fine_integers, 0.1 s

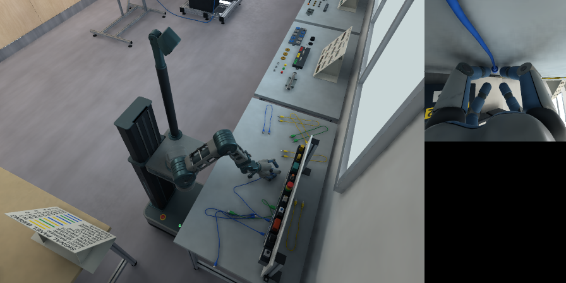R 588 245 32, 61 53 -59, -14 81 57, 33, tips 0 -26 158, 26 0 158, 0 26 157, -26 0 157. Base. Camera 589 -611 1385, -27 53 -81, 90 44 -1
58767,24522,3223,931,23331,8063,3289,0,-2603,15760,2581,0,15757,0,2587,15721,-2570,0,15741,0,0,0

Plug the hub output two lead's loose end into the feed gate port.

58717,24475,2786,932,23317,8036,2471,0,-2103,15760,2081,0,15757,0,2187,15721,-2070,0,15741,-8,0,-1
